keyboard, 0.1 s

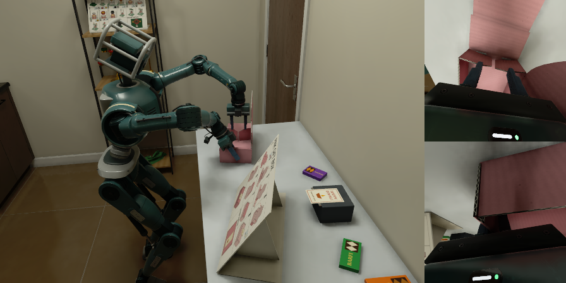R 74 789 1257, 51 85 -14, 12 9 99, 13. L 97 746 1467, 1 100 0, 99 -1 -11, 54. Base. Camera 826, -2 49 87, 100 5 0

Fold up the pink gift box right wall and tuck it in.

R> x4
